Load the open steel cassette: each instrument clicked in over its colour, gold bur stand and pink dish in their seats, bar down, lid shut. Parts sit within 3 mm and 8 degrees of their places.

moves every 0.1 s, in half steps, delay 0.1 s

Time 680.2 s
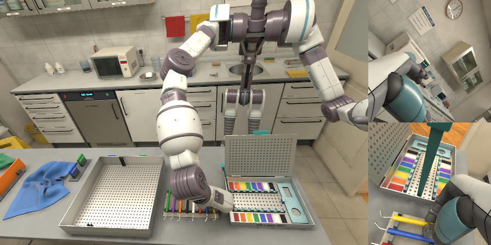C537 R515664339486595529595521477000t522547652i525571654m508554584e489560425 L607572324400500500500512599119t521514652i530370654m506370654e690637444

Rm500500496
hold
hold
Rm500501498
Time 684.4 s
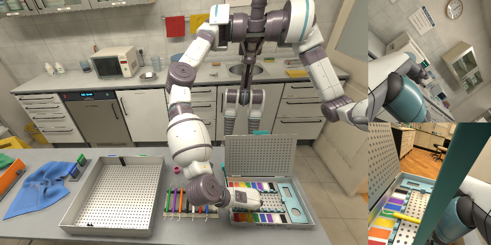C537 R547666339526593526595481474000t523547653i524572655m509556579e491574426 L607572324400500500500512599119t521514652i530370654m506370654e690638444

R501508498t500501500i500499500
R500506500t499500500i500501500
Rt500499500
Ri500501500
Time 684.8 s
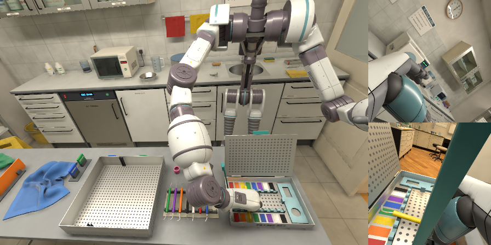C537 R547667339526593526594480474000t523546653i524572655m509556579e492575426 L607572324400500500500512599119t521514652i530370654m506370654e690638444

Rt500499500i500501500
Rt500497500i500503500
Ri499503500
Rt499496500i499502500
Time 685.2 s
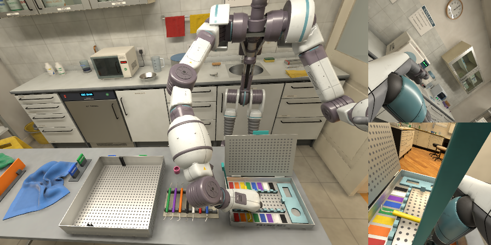C537 R547667339526593526594481474001t523544653i524575655m509556579e492575426 L607573324400500500500512599119t521514652i530370654m506370654e690638444

Ri499500500
Ri500499500
R500500500
hold
R500498500t500498500
hold
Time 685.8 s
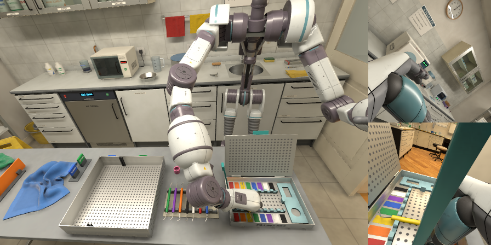C537 R547667339526593526594481474003t523542653i524576655m509556579e492575426 L607572324400500500500512599119t521514652i530370654m506370654e690638444

Rm500500501
Rm500498505
Rt499500501i500501500m500496507
Rm500499506
R500498500i500499500m500500510
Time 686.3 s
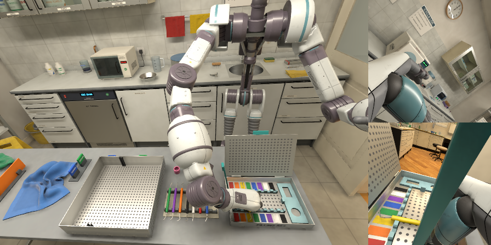C537 R547667339526593526594481474004t522540653i524576655m509554583e491575426 L607572324400500500500512599119t521514652i530370654m506370654e690638444

R500492500500498500500t499501500
R498486499503496499500t500505499i501494499m500501504
R498484499504494500500t501510497i502490497m500500497
R500490500504494500500t500503500i500498500m500500501
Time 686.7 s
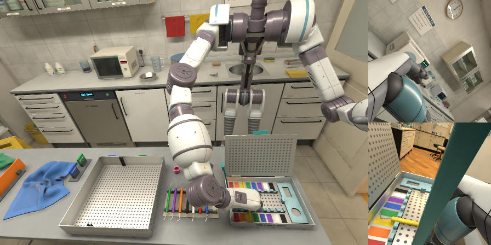C537 R547665339526593526595480475002t521541653i524574655m509554592e492574426 L607572324400500500500512599119t521514652i530370654m506370654e690638444

Rt500502501i500499501m500500502
hold
R497504501t499503500i500497500
R497508501t499505500i500495500
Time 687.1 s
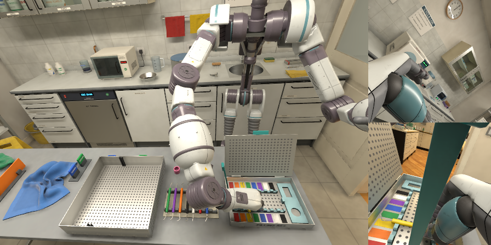C537 R547664339526592529595481477000t522546653i524570655m509554593e494574425 L607573324400500500500512599119t521514652i530370654m506370654e690638444

R497514501t500505500
R497516501t500502499i500499499
R496516500t501505498i501495498m500500498
R495520502500500500500m500500496
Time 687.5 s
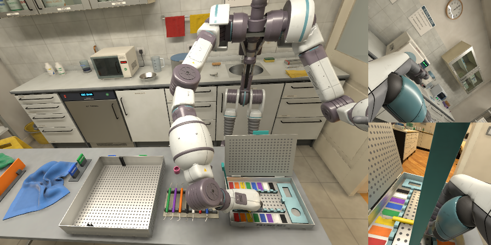C537 R547666339526592529595481477000t521550653i525567655m509554593e495576425 L607572324400500500500512599119t521514652i530370654m506370654e690637444

R495520502
Rt500503499m500500496
Rt500504499
hold
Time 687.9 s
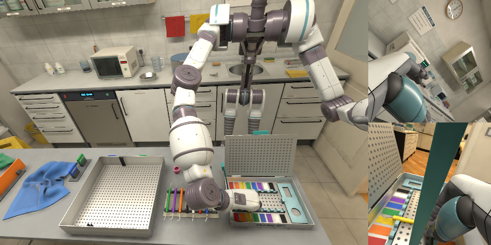C537 R546666339527592529595480477000t522551653i525568655m509554589e496577425 L607573325400500500500512599119t521514652i530370654m506370654e690638444

R497516501t500503499i500495498
R500500500t500501500i500498500
R504480497t500499500i500501500m500500501
R503458493497500505500
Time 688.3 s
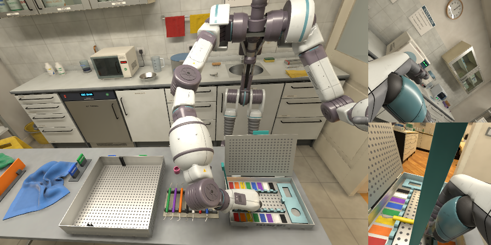C537 R546666339526592529595480477000t521551653i525568655m509554587e495576425 L607573324400500500500512599119t521514652i530370654m506370654e690638444

R498442490496500509500t500498500i500502500
R484456486497500512500t500494500i499505500m500500503
R469484486496500514500t500493500i499505500m500500504
R446500492495498520500m500500504
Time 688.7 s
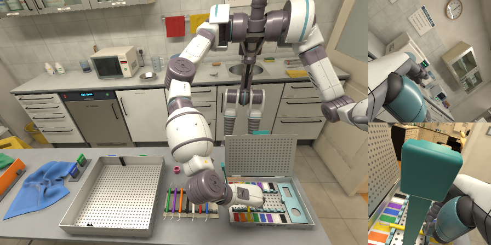C537 R546657337522594527596484477000t521549653i525570655m509554588e491568425 L607572324400500500500512599119t521514652i530370654m506370654e690637443

R424498502492498527500
R409496506489498532500t500498501e458436514
R402500511488498534500
R405502515491498533500t500499500
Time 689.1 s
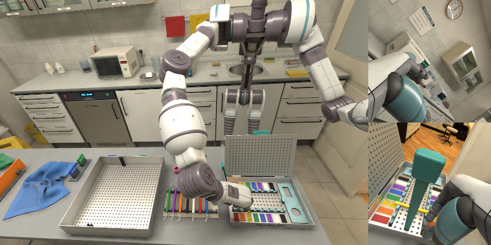C537 R530657336503598522598501479001t521543653i524574655m509554592e485559426 L607572324400500500500512599119t521514652i530370654m506370654e690637444

R413508516493500530500
R438520510495500520500m500500501
R464532505496498509500
R487528505
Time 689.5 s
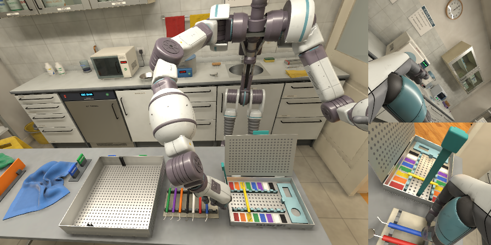C537 R513657339485597516596519478002t521542653i524574655m509554592e479550430 L607572324400500500500512599119t521514652i530370654m506370654e690637444

R496510500
R501496498
hold
hold
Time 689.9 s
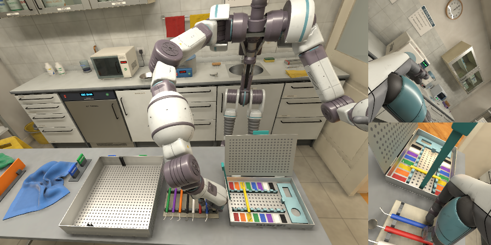C537 R509661339482597515596520479002t521542653i524574655m509554593e478552430 L607572324400500500500512599119t521514652i530370654m506370654e690637444

hold
R501510498502502501500
R501518498
R502522501502502501500
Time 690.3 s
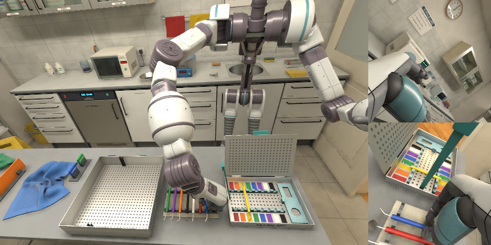C537 R510661339482597515596521479002t521542653i524574655m509554593e479552430 L607572324400500500500512599119t521514652i530370654m506370654e690637444

R500520500500502500500
R500516500
R500512500t500501500i500498500
R496504498t500504500i501495500
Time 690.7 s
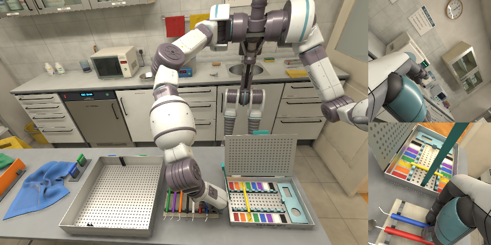C537 R510666339482597516595521478002t521542653i524574655m509554593e480556429 L607572324400500500500512599119t521514652i530370654m506370654e690638444

R494504499t500499500i501494500
R496504500i501494500
Rt500501500i500497499
Rt500507498i501493497m500500497
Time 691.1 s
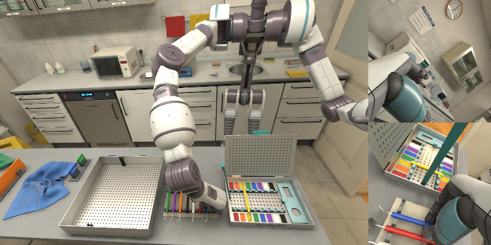C537 R510666339482597516595521478000t522543653i524570656m509554593e480556429 L607572324400500500500512599119t521514652i530370654m506370654e690638444

Rt501513497i502489496m500499496
R497498501t501514496i502487495
R497478501m500500496
R498450499t501510497i502488496m500500496
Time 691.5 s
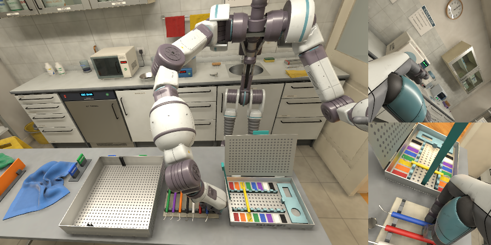C537 R509666339482597516595521478000t522545653i525570655m509554590e480556429 L607573324400500500500512599119t521514652i530370654m506370654e690638444

R497418496t501509498i502489497m500500496
R498400499t500504499i501494498m500500496
R502394501502500501500m500500496e480442515
R501392498t501506498i501493498m500500496e482446514
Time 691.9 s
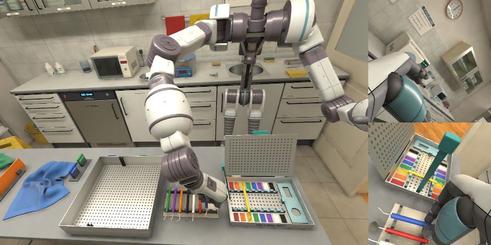C537 R509651339482597515595521477000t521545653i525569655m509554585e476546431 L607572324400500500500512599119t521514652i530370654m506370654e690638444

R504394495t501508498i501492498m500500497
R509392495t501509497i501491497m500501497
R518392495502500501500t501508498i501492497
R529396496t501505499i501494498m500502498
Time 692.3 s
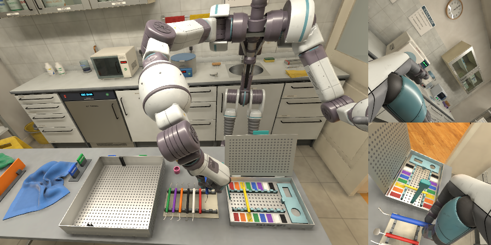C537 R510628338482597516595521478000t521545653i524569655m509554581e473533434 L607573324400500500500512599119t521514652i530370654m506370654e690638444

R545408494t501507498i501493498
R560424495501498503500t501506498i501494498
R573462495m500500501
R580500494
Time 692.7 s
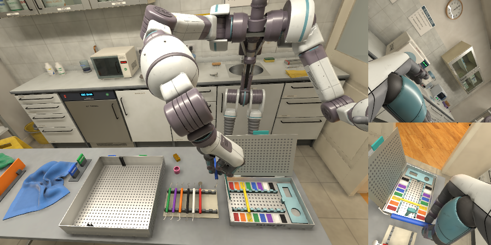C537 R518609337481597516595523478000t521545653i524569655m509556579e476522434 L607572324400500500500512599119t521514652i530370654m506370654e690638444

R578544495
R574568493i501494498
R568584497
R563590498e537536473
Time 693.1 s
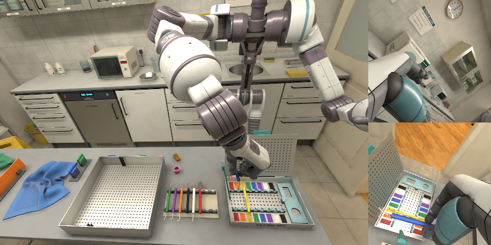C537 R535615336480597516595524479000t521545653i524569655m509556580e484525429 L607573324400500500500512599119t521514652i530370654m506370654e690638444

R559592501499500502500t501508498i501492497m500500499e537538473
R558590503t501509498i501490497e535544477
R557594505t502511497i502489497e534550479
R553592505t502512496i502488496
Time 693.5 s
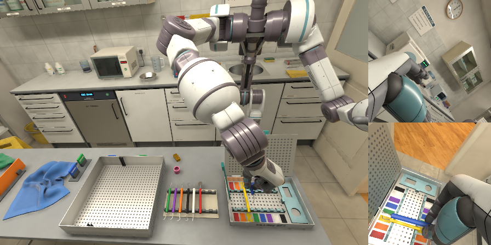C537 R548634336479596517595525479000t521545653i524569655m509556579e492534423 L607573324400500500500512599119t521514652i530370654m506370654e690638444

R548598507498498499500t502513496i502486495e529566485
R544596505e523578489
R531580504i502487495e519564493
R517560501e515544496
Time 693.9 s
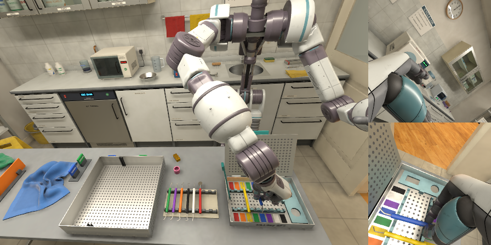C537 R558654337479596516595524479000t522545653i524569655m509556579e498547419 L607572324400500500500512599119t521514652i530370654m506370654e690638444

R506530501
Rt502511496i502489496
Rt501507498i501494498
Rt501505498i501495498
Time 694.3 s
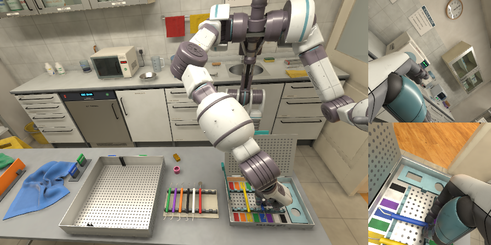C537 R561662338479596516595524479000t522545653i524569655m509556579e501553419 L607572324400500500500512599119t521514652i530370654m506370654e690637444

R500504500t501504499m500500501
R500506500502502501500t501503499i501496499m500499502
R500510500504504500500m500499503
R502514501504506500500t501503499i500497499m500499503
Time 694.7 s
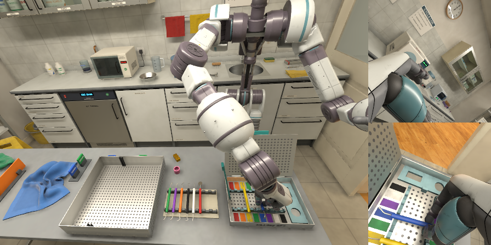C537 R561663338479596516595524479000t522544653i525570655m509556580e501553419 L607573324400500500500512599119t521514652i530370654m506370654e690638444

R502518501503506499500m500500503
R501514498m500500503
R499510497t500502500i500498500
R500506500t500501500i500499500m500500499
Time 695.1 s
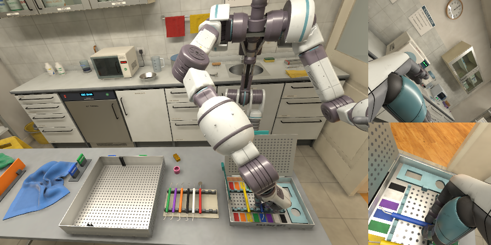C537 R561666338480596519594524476000t522544653i524570655m509555583e502556418 L607573324400500500500512599119t521514652i530370654m506370654e690638444

R500504500502500501500t500499500i500501500
hold
R500502500500500500500t500499500i500501500
Rt501499500i500502500
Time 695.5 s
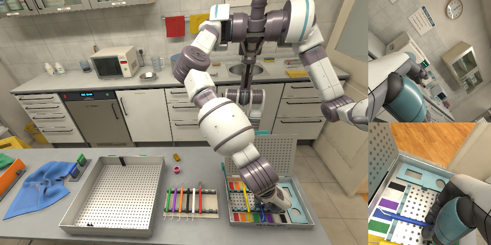C537 R561667338480596520594525476000t522543653i524571655m509555583e503557418 L607572324400500500500512599119t521514652i530370654m506370654e690638444

Rt500497500i499504500
Ri499504500
Rt500499500i499504500
Ri500503500
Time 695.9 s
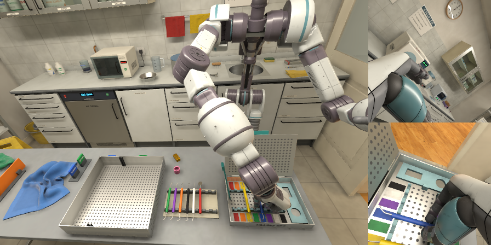C537 R561667338480596520594525476002t522541653i524573655m509555583e503557418 L607572324400500500500512599119t521514652i530370654m506370654e690638444

Ri500503500
hold
hold
R500498500
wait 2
